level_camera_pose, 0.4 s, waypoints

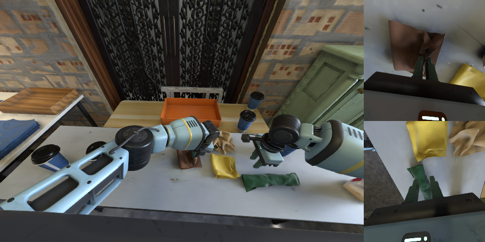R 310 486 241, 0 100 0, 7 0 100, 28. L 72 603 335, -21 98 -1, 98 21 5, 8. Base. Head 3 45. Camera 629, 0 71 71, 100 0 0
R578621310500600500507500600028 L518651334479598499598521505008 B500500500 E500500

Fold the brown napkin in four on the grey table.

L519651334484599499599516505032
